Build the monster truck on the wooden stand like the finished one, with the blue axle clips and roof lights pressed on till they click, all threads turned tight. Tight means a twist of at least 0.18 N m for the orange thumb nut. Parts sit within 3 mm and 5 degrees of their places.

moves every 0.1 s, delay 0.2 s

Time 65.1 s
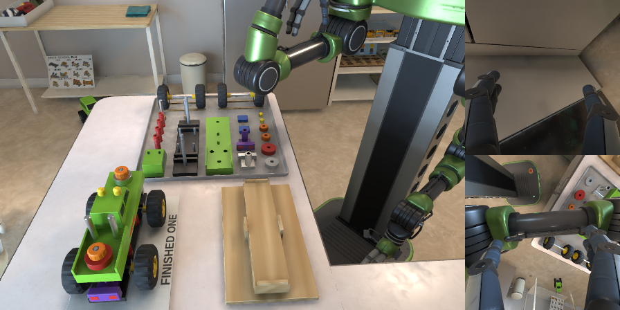C539 R556577503500600500423500437126t500425646i512574647m488574647e517601472 L604739398435554447542584534126t500575645i512426647m488426647e697674475

hold
hold
hold
hold
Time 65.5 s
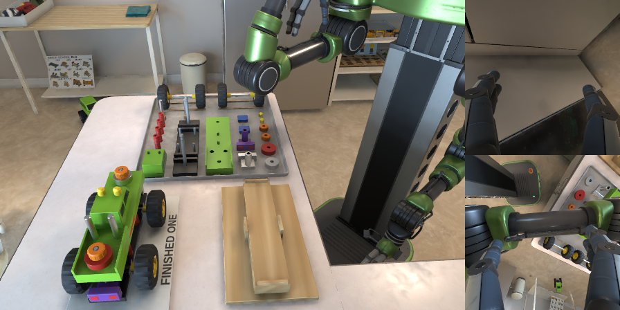C539 R556578503500600500423500437126t500425646i512574647m488574647e517601472 L604739398435554447542584534126t500575645i512426647m488426647e698674475

R501497501 L501497500
R501492501e500493500 L500492500e500492500
R501485501e500486500 L500485501e500485500
R501478501e500479500 L500478501e500478499
R501472501e500473500 L501472501e500475500
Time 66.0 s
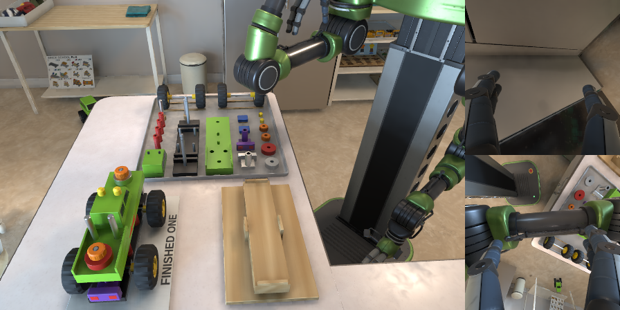C539 R556576503500600500423500437126t500425646i512574647m488574647e517600472 L604738398435554447542584534126t500575645i512426647m488426647e698674476

R501468501e500469500 L501468500e500474501
R501470501e500471500 L501470500e500474501
R501473501e500474500 L500473500e500475500
R501475500e500476500 L500474500e500475500
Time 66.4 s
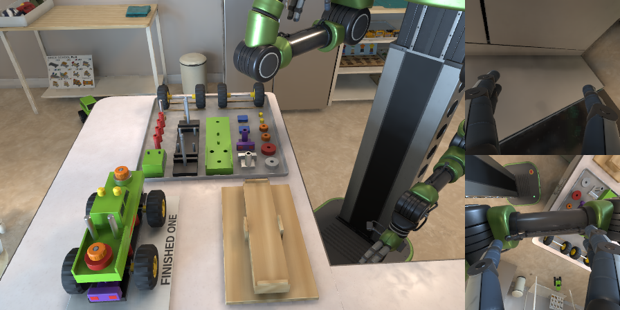C539 R556566503500600500423500437126t500425646i512574647m488574647e517591472 L604728398435554447542584534126t500575645i512426647m488426647e698665476

R501474500e500475500 L500474500e500475500
R501475500e500476500 L501475500e500475500
R501475501e500476500 L501475501e500475500
R501475501e500476500 L501475501e500475500
